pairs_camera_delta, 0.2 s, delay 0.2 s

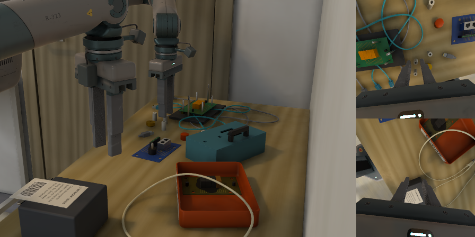R -134 49 814, -2 94 34, 67 27 -69, 42. L -38 -22 1317, -2 94 34, -45 29 -84, 29. Base. Camera 466, 2 -94 -34

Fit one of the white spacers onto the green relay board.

L: position x=+0 y=+18 z=+7 rotation rx=-0.1 ry=+0.0 rz=+0.0 | base forward=+0 left=+0 turn_left=+0.0
